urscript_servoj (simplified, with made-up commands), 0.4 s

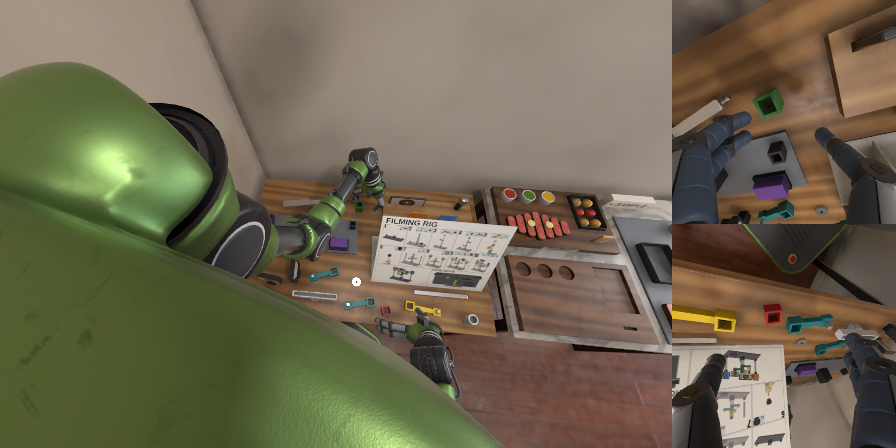R joints -36 -43 126 -26 -53 -83, 257 -85 134, 15 51 -85, -78 58 21, 126, tips 0 -75 146, 12 74 147, -12 74 147. L joints 7 19 69 34 -91 88, 570 235 95, -5 11 -99, 8 -99 -11, 69, tips 0 43 145, 12 -43 147, -12 -43 147. Torso joints 757. Base. Camera 83 36 962, 35 25 -90, 58 -81 0
right: servoj([-0.6262, -0.7490, 2.1918, -0.4578, -0.9173, -1.4481])
right: rq_move(0)
right: set_thumb([0.000, -0.075, 0.146])
right: set_index([0.012, 0.074, 0.147])
right: set_middle([-0.012, 0.074, 0.147])
left: servoj([0.1221, 0.3287, 1.2018, 0.5853, -1.5889, 1.5402])
left: rq_move(115)
left: set_thumb([0.000, 0.043, 0.145])
left: set_index([0.012, -0.043, 0.147])
left: set_middle([-0.012, -0.043, 0.147])
set_torso([0.757])
set_base([0.000, 0.000, 0.0000])

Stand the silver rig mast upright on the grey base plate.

right: servoj([-0.6278, -0.7497, 2.1923, -0.4591, -0.9177, -1.4461])
left: servoj([0.2229, 0.4181, 1.0815, 0.3811, -1.8144, 1.1830])
left: rq_move(154)
left: set_thumb([0.000, 0.035, 0.144])
left: set_index([0.012, -0.036, 0.146])
left: set_middle([-0.012, -0.036, 0.146])
set_base([0.000, 0.000, 0.0001])
